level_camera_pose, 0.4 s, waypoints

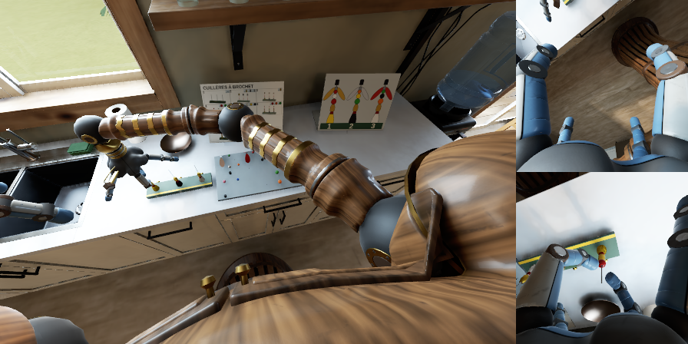R -473 639 374, 0 100 0, -66 0 75, 25, tips 0 -22 163, 143 0 160, 0 23 163, -144 0 159. L -408 266 41, 0 100 0, 90 0 44, 195, tips 0 110 179, 110 0 179, 0 -110 179, -110 0 179. Base. Camera 750, 0 84 54, 100 0 0
R382660344500600500434500575025t500500500i500500500m500500500r500500500 L398566260500600500590500544195t500500500i500500500m500500500r500500500 B500500500

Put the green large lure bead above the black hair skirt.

R386645344500600500434500575025i502500499r498500499
